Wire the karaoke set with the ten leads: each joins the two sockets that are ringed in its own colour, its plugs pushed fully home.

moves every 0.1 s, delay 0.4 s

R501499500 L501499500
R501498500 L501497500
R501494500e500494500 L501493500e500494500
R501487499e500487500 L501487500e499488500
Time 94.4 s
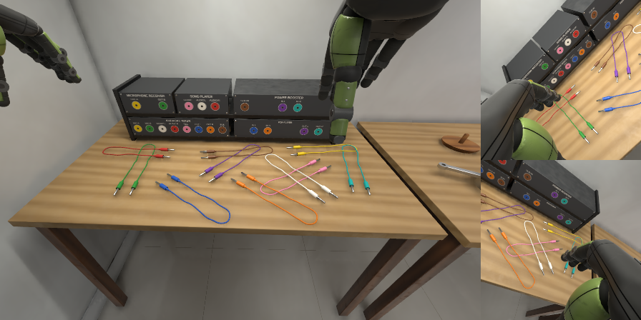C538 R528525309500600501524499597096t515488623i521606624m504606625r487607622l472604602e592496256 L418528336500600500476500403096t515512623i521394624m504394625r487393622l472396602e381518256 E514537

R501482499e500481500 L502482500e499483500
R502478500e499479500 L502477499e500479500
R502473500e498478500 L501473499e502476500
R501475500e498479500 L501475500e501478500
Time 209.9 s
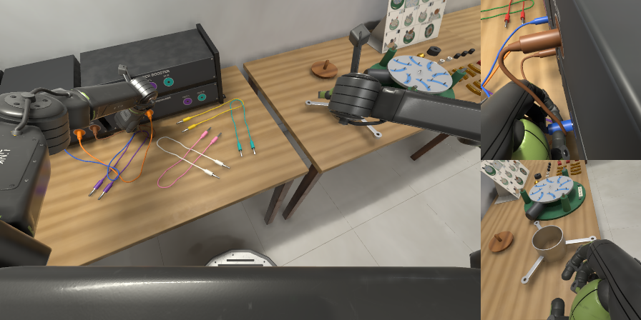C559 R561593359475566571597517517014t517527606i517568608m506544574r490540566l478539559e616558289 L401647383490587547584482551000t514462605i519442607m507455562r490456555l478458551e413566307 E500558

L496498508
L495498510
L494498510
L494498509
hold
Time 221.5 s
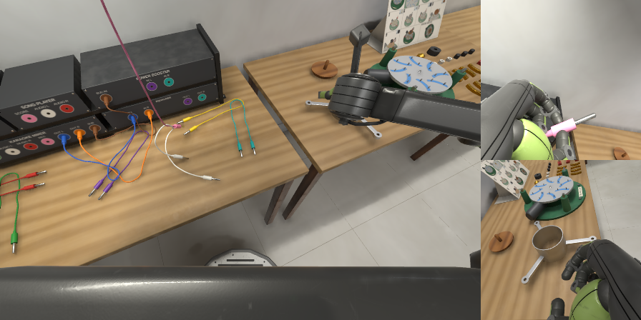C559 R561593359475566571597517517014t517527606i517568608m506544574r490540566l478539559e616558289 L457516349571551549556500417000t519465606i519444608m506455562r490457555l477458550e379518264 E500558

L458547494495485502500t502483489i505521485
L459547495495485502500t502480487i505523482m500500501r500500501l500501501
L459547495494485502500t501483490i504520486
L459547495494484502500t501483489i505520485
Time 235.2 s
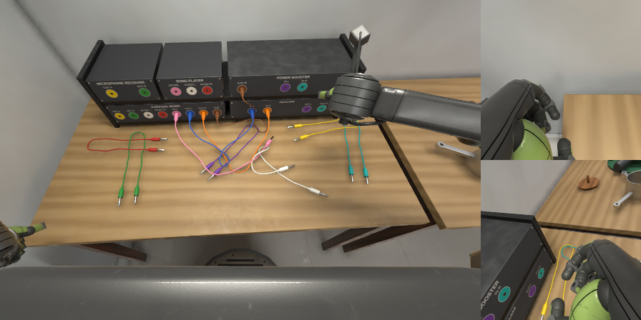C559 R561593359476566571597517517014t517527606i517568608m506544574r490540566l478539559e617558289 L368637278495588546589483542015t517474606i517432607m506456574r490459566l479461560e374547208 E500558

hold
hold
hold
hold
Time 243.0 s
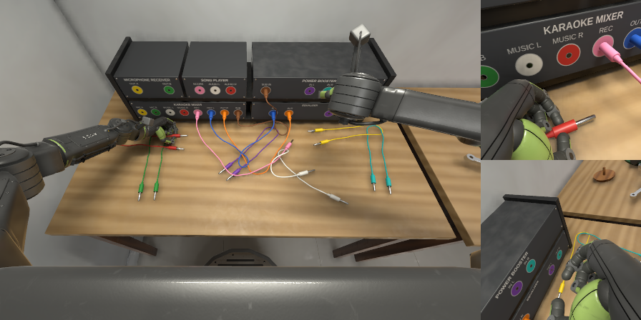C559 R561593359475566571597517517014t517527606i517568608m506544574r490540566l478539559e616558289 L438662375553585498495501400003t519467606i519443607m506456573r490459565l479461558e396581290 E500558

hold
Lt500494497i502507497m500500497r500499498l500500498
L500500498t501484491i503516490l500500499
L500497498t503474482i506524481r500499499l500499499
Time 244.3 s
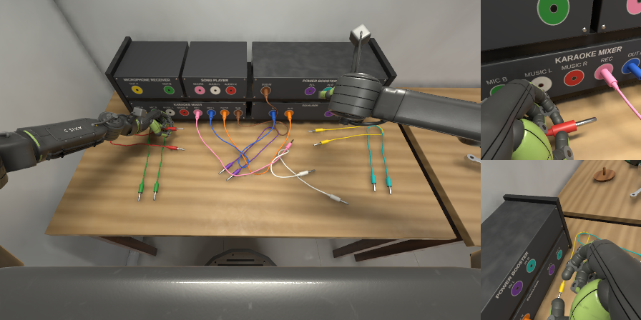C559 R561592358475566571597517517014t517527606i517568608m506544574r490540566l478539559e616558288 L437648374558582504504502400001t518465606i518443609m506456563r490458556l478459551e389568288 E500558

L492437492503485491500t503476484i506523482m500500501e486472472
L492438492503485491500t504474481i507525479e485484468
L493436493504485491500t504472478i507527476e486493468
L493438492504485491500t505471477i508528475e487503469
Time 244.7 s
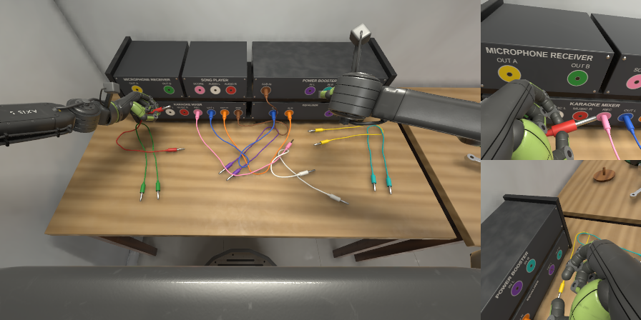C559 R561593358475566571597517517014t517527606i517568608m506544574r490540566l478539559e616558289 L433621371566572521528502404001t518465606i518443608m506455562r490457555l478458551e380547280 E500558

L493438492505485491500e489511473
L492438492506485492500e493509480
L492439492506485493500e496501486
L493437492507485493500e498495491
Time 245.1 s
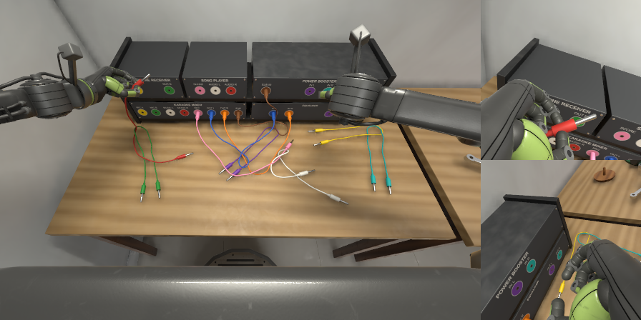C559 R561593358475566571597517517014t517527606i517568608m506544574r490540566l478539559e616558289 L429594369568562540550502413000t518465606i518443608m506455563r490457556l478458551e374539266 E500558

L493437493508484493500
L493438493508484494500
L493438492508485495500
L493438492508485495500e505481507
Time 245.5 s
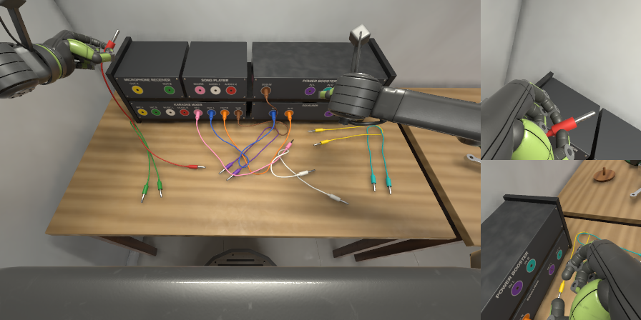C559 R561593359475566571597517517014t517527606i517568608m506544574r490540566l478539559e616558289 L426570367564551558567501425000t519464605i518443608m506455563r490457556l478458551e370542256 E500558

L493440492509485495500
L492448491508488495500
L491459489505492496500
L489475485503498498500t502475482i507527478m500500499
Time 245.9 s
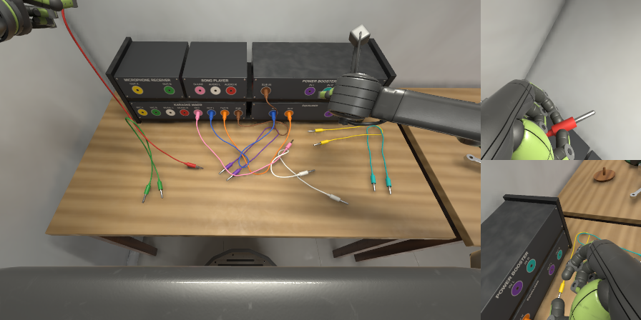C559 R561593359475566571597517517014t517527606i517568608m506544574r490540566l478539559e616558289 L422543365552538577583501444000t519464605i518443608m506455563r490457556l478458551e371538256 E500558

L488489482502503500500t501478486i506524482m500499498r500499498l500499499
L487496481501506500500t501482489i505521486
L488498481501507500500t500484490i504519487r500499499
L488499480500507500500t500487492i503516490l500501500
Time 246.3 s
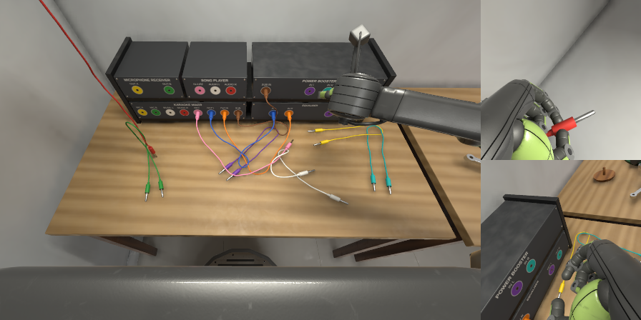C559 R561593359475566571597517517014t517527606i517568608m506544574r490540566l478539559e616558289 L418518362538524589592500461000t519464605i518443608m506455563r490457556l478458551e372531258 E500558

L489499480500507500500m500501501r500500501
L489498481500508500500t501486492l500501501
L488499481500508500500
L487499481501507501500
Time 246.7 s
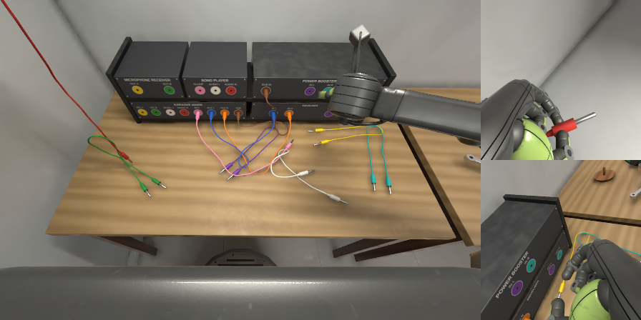C559 R561593359475566571597517517014t517527606i517568608m506544574r490540566l478539559e616558289 L412514354543522587590500456001t518465606i518443608m506454561r490456554l478457550e369538250 E500558

L488499481500507501500
L490501482499506500500
L494506485499505500500
L501519493497502502500
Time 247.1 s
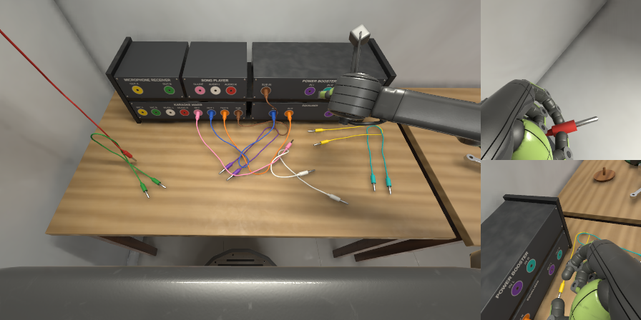C559 R561593359475566571597517517014t517527606i517568608m506544574r490540566l478539559e616558289 L407514346553522582584500446001t517465606i520444608m506455562r490456555l477458550e367547240 E500558

L509533501494498503500e501509497
L516545507492495503500
L520552512491493504500
L522556514490492504500
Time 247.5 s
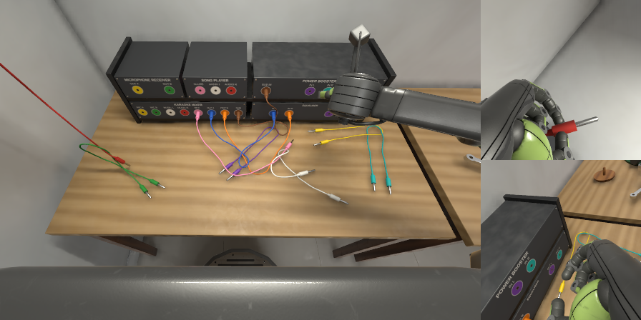C559 R561593359475566571597517517014t517527606i517568608m506544574r490540566l478539559e616558289 L402515338560523577579500439001t517465606i520444608m506455562r490456555l477458550e368554233 E500558

L523555513490492503500
L522555513489492502500t503485492m500500501r500501500l501500500
L522555513489493502500
L522556514489493502500t503483490i503517488
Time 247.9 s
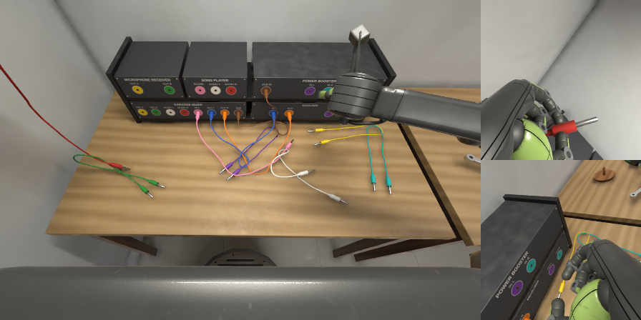C559 R561593359475566571597517517014t517527606i517568608m506544574r490540566l478539559e616558289 L407535341554534577583497444001t517465606i520444608m506455562r490456555l477458550e368555233 E500558

L521556514489492502500e510477550
L521555513489492502500i503517489e515485555
L521553513490492502500t503480488i504519487e519498556
L521556513489492501500e521513554
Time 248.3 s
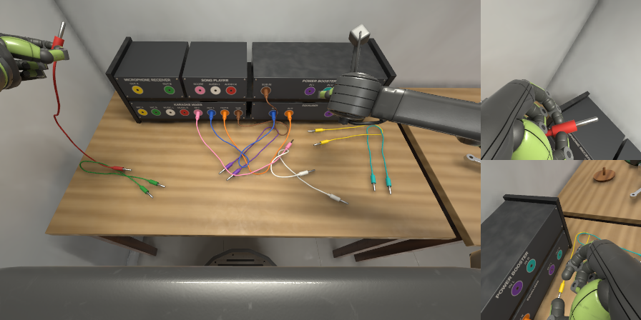C559 R561593359475566571597517517014t517527606i517568608m506544574r490540566l478539559e616558289 L416560348543548576589492454001t517465606i520444608m506455562r490457555l478458550e368547244 E500558

L521555514489492502500t503485491i503515490m500500499r499499500e524525551
Re500501500 L521555513490492502500t503485492e527535545
L521555513490492501500e528544537
L521554514489492500500t503483490i503516489e531549530
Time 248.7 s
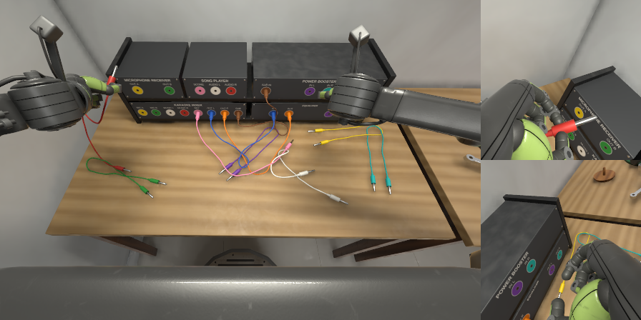C559 R561593359475566571597517517014t517527606i517568608m506544574r490540566l478539559e616558289 L425586354533561572594489467001t517465606i519444608m506455563r490457555l478458550e373542266 E500558

L521556513489493500500m500500501e534554523
L521556513490493500500t503480488i504519487e537556516
L519554513490493499500t503477485i505521484r500501500e538549512
L516546515492494499500t504475482i506524481
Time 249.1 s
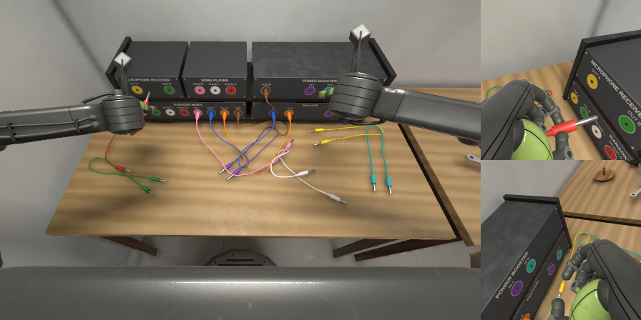C559 R561592358475566571597517517014t517527606i517568608m506544574r490540566l478539559e616558289 L434611360523572565597487480001t518465606i519444608m506455562r489456556l478458550e385556286 E500558

L512535517494495499500t504472480i506526479
L507521515t505470477i507528476
L502509511499499500500
L499501505t504472479i507527477
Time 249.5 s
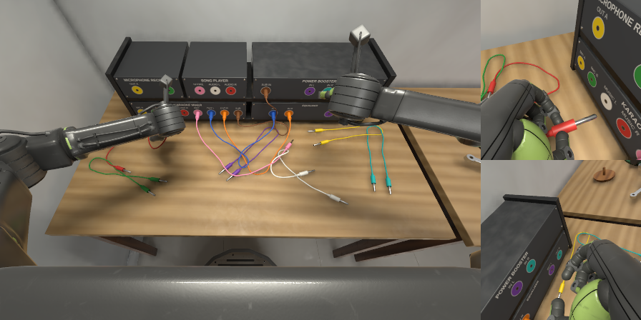C559 R561593358475566571597517517014t517527606i517568608m506544574r490540566l478539559e616558288 L442633365518581556598484492001t518465606i519444608m506455563r489456556l478458550e400579294 E500558

Lt504476483i506524481m500500499r500499499
Lt503480486i505521485m500499497r500499498l500499499
Lt502483490i504518489
L500499500t501486492i503515491m500500499
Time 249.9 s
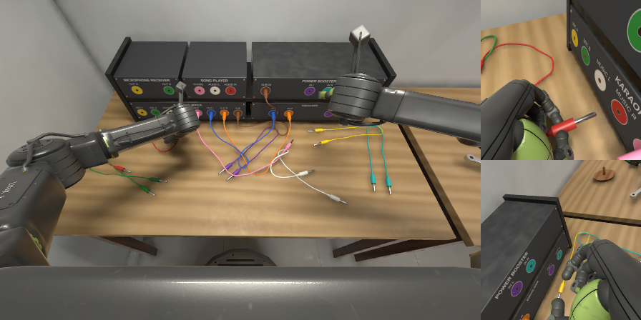C559 R561593358475566571597518517014t517527606i517568608m506544574r490540566l478539559e616558288 L446648372515585550599483500000t518464606i519443608m506455563r490457556l478458550e410585298 E500558

Lm500501501r500500501
hold
Lt502485491m500500502l501501501
hold
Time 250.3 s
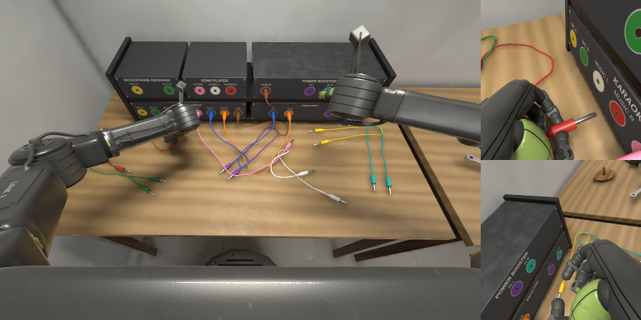C559 R561593358475566571597517517014t517527606i517568608m506544574r490540566l478539559e616558288 L446647373515585550599483499001t518465606i519444608m506454560r490456554l478457550e410585298 E500558

hold
L500498504496500500500
L502497509493499500500
L503497510493499500500
L502497508494499500500
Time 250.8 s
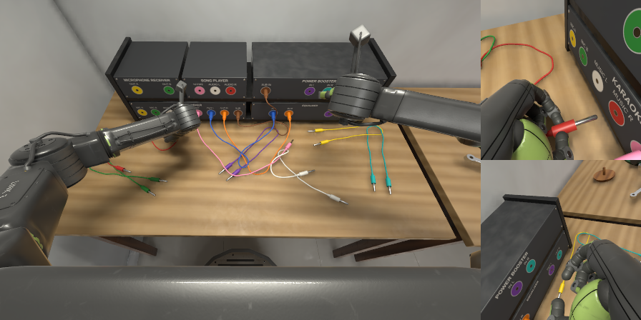C559 R561593358475566571597517517014t517527606i517568608m506544574r490540566l478539559e616558288 L446647373515585550599483499001t517465606i519444608m506455562r490456555l478458550e410585298 E500558

L501497505
L500498501499500500500
hold
hold
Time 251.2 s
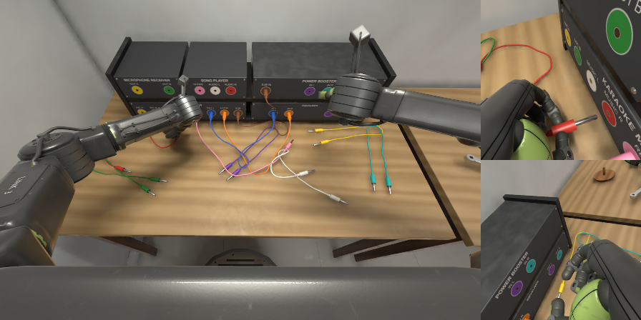C559 R561593358475566571597517517014t517527606i517568608m506544574r490540566l478539559e616558288 L447647376515589543599483502001t518465606i519444608m506454562r490456555l478458550e415584301 E500558

hold
hold
L499500499
hold
hold
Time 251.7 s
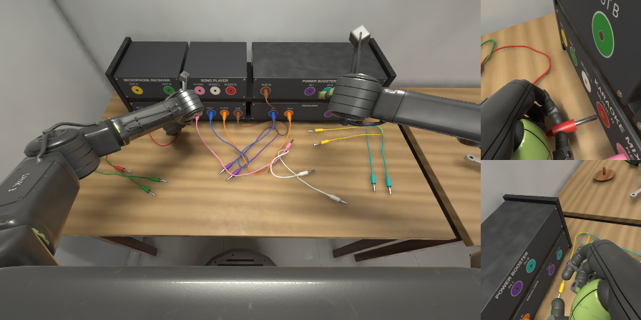C559 R561593358475566571597517517014t517527606i517568608m506544574r490540566l478539559e616558288 L447647377514590541599483503001t518465606i519444608m506454562r490456555l478458550e417583302 E500558

hold
L499498500
L499498502
L500498504
L500498506
L500498508
L500499508
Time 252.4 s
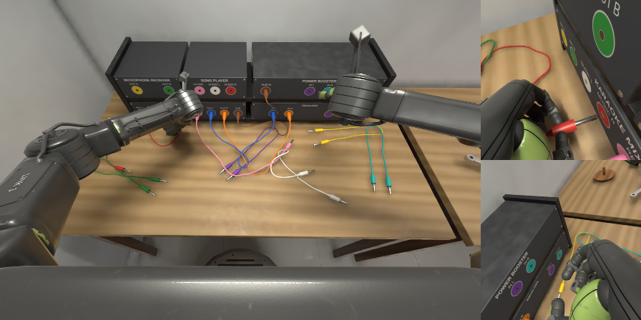C559 R561593358475566571597518517014t517527606i517568608m506544574r490540566l478539559e616558288 L447647377514590541599483503001t518465606i519444608m506454562r490456555l478458550e416583302 E500558

L501498509501500500500
L501498510
L500498510t504483490i503516490
L501498510502500500500t504480488i504519487
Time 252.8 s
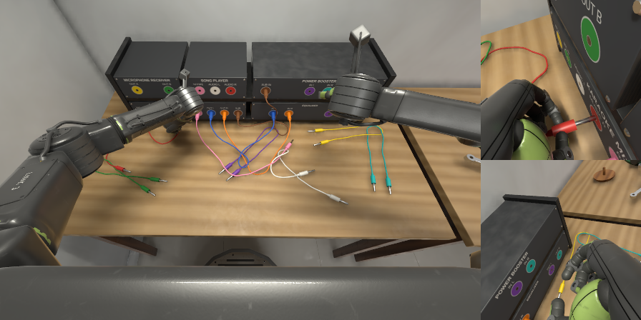C559 R561593358475566571597518517014t517527606i517568608m506544574r490540566l478539559e616558288 L447647380514590540599483503001t517465606i519444608m506454562r490456555l478458550e419583303 E500558

L501498509t505477485i505521484
L500498508t505475483i506524482
Lt506472480i507526479
Lt506470477i507527476
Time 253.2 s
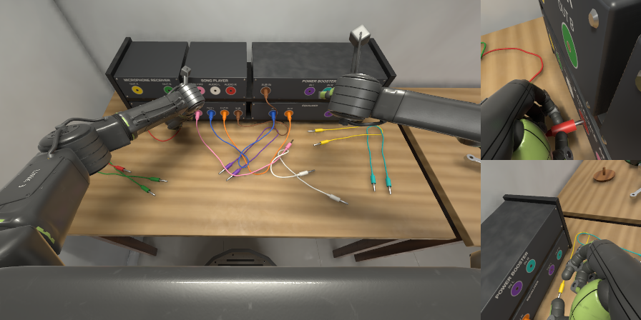C559 R561593358475566571597517517014t517527606i517568608m506544574r490540566l478539559e616558289 L447647384514590541599483503001t517465606i519444608m506454562r490456555l478458550e422582305 E500558

hold
hold
L500498503
L500498506
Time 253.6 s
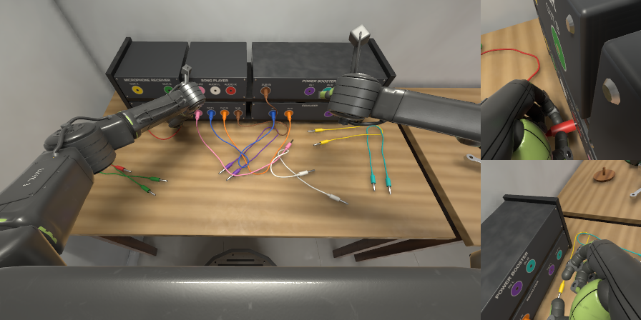C559 R561593359475566571597517517014t517527606i517568608m506544574r490540566l478539559e616558289 L447647387514590542599483502001t517465606i519444608m506454562r490456555l478458550e424582306 E500558

L499497509
L499497510
L499497511
hold
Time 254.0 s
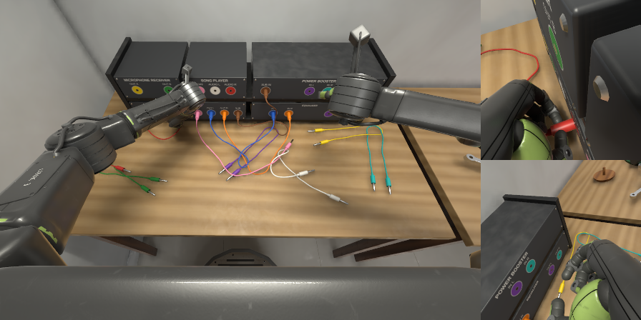C559 R561593359475566571597518517014t517527606i517568608m506544574r490540566l478539559e616558289 L447647387514590542599483502000t517464606i518443608m506454562r490456555l478458550e424582306 E500558

Lt507473479i507529476
hold
hold
hold
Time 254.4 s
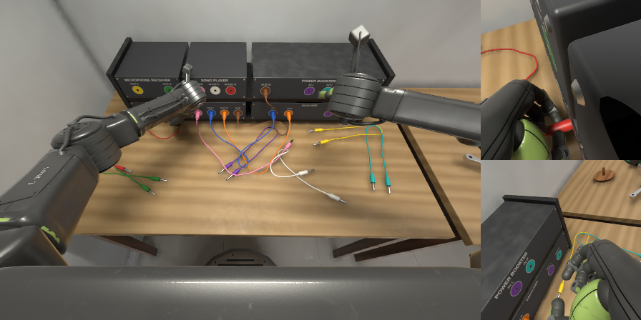C558 R561593359475566571597518517014t517527606i517568608m506544574r490540566l478539559e616558290 L447647389514590542599483503000t515463604i518442607m506454562r490456555l478458550e427582308 E500558

L499498503t506479486i505524484e499495502
L499498499500500500500t502492496i502510496
L499498498t500501500i500499500
Lt499503500i499497500
Lt500505501i499496499
L499499498t502511501i499492499m500501505r500502504l501502502
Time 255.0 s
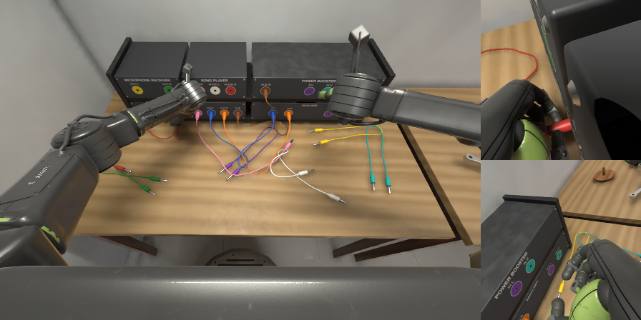C558 R561593359475566571597518517014t517527606i517568608m506544574r490540566l478539559e616558290 L447647389514590542599483503000t514462604i518442607m506454562r490456555l478458550e426582307 E500558

L499497496t503510502i499491500m500501506r500503506l501502505
L498494495t503506501i500495500m500500506r500502507
L497488491t502501501m500500506r500501505l500501506
L495481486501501500500i500501500m500501505r500499503
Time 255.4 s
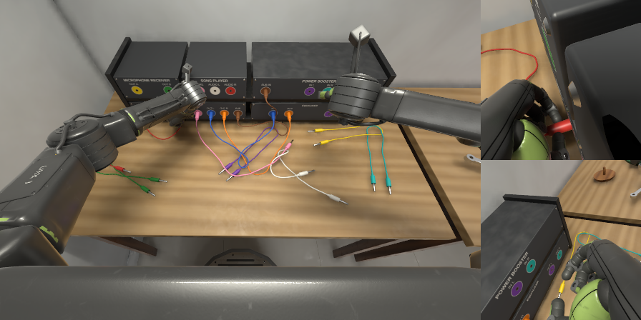C559 R561593358475566571597518517014t517527606i517568608m506544574r490540566l478539559e616558288 L447647388514590542599483503004t513466604i518439608m506454562r490456555l478458550e425581306 E500558

L490474480503504500500m500501504r500500502l500501504
L484468473505507499500m500501503r500500502
L474464468506510499500
L465464467508512498500e440481464
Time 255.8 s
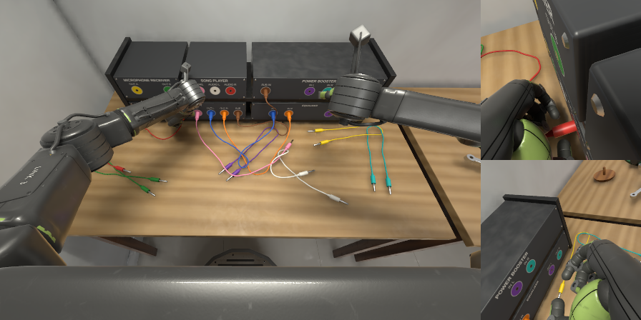C559 R561593358475566571597518517014t517527606i517568608m506544574r490540566l478539559e616558288 L447645386514590542599484503016t517475606i518431607m506455569r490459562l479460556e422581305 E500558

L458465468509512497500r500501501e440477455
L455466469509513497500e444474447
L454466469508513498500
L455466469508513498500
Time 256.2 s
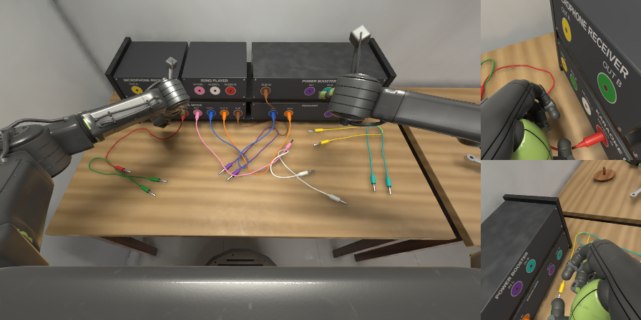C559 R561593358475566571597518517014t517527606i517568608m506544574r490540566l478539559e616558288 L440631375518587546598483492015t517474607i517432607m506457574r490459565l478461559e403577297 E500558

L456466469509513497500
L456466469509512497500
L458466470508512497500
L462468472507511496500
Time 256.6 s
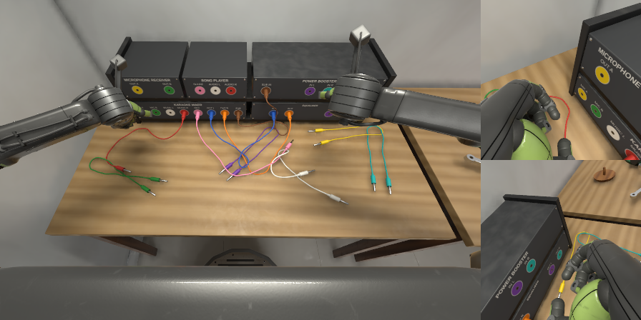C559 R561593358475566571597517517014t517527606i517568608m506544574r490540566l478539559e616558288 L422616362531579553594482472015t517474607i517432607m506457574r490460566l478461560e379565275 E500558

L472475479505509497500
L483483486504506498500
L493492494
L498497498
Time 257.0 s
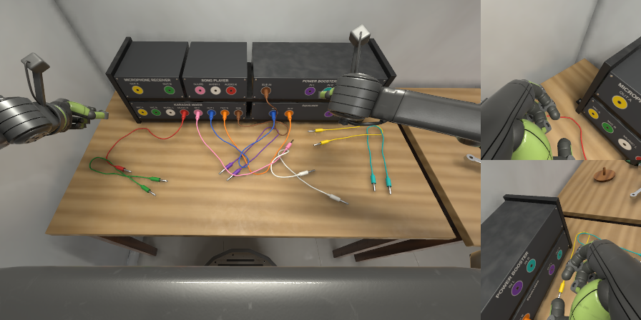C559 R561593359475566571597517517014t517527606i517568608m506544574r490540566l478539559e616558289 L403602350545571555586483452015t517474607i517432607m506457574r490460566l478461560e368552244 E500558

hold
hold
hold
hold
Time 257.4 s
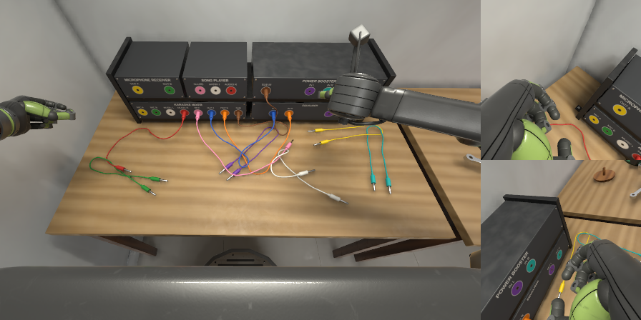C559 R561593359475566571597517517014t517527606i517568608m506544574r490540566l478539559e616558289 L395594343552566554581483444015t517474607i517432607m506457574r490460566l478461560e368545231 E500558

hold
L502498499
hold
hold
hold
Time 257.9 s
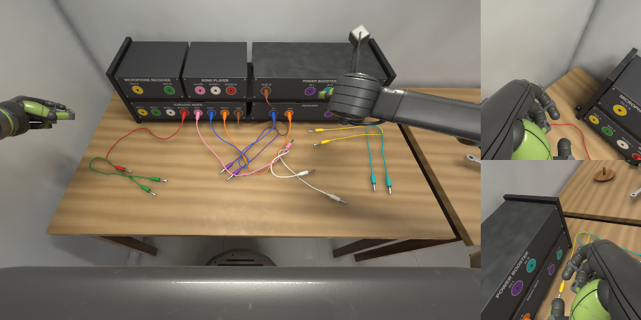C559 R561593359475566571597517517014t517527606i517568608m506544574r490540566l478539559e616558289 L395594343552566554581483444015t517474607i517432607m506457574r490460566l478461560e368545230 E500558

L504506497500504501500
L508515496499509503500
L512527494498515505500
L517537492498522507500
L521544491498526509500
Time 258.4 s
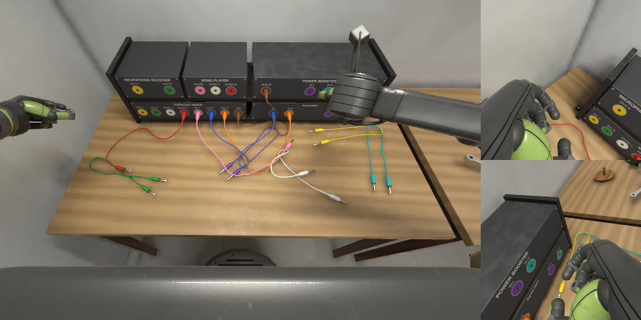C559 R561593359475566571597517517014t517527606i517568608m506544574r490540566l478539559e616558289 L395594343552566554581483444015t517474607i517432607m506457574r490460566l478461560e368545230 E500558

L522547490499527510500
L521545490500526509500
L519541491500525509500
L518539492501523509500
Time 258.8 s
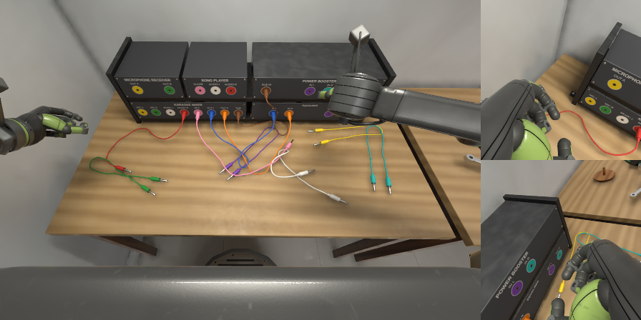C559 R561593359475566571597517517014t517527606i517568608m506544574r490540566l478539559e616558289 L399603341557570543570485430015t517474607i517432607m506457574r490460566l478461560e368546233 E500558

L518537492502522508500
L517536492502522507500
L518538492503523508500
L519539492504523508500
